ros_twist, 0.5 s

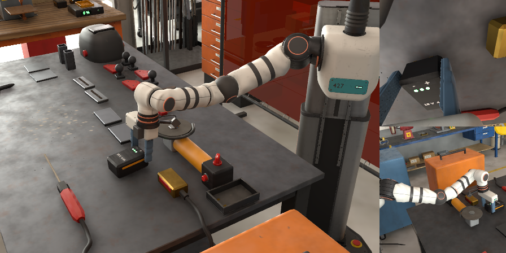R 396 -590 42, 8 -6 -100, 64 77 0, 72. Camera 1431 -192 776, -84 -21 -50, -24 97 -2

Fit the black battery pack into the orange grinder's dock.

twist: {linear: {x: 0.000, y: 0.001, z: 0.055}, angular: {x: 0.00, y: 0.00, z: 0.00}}
gripper: {position: 0.060}
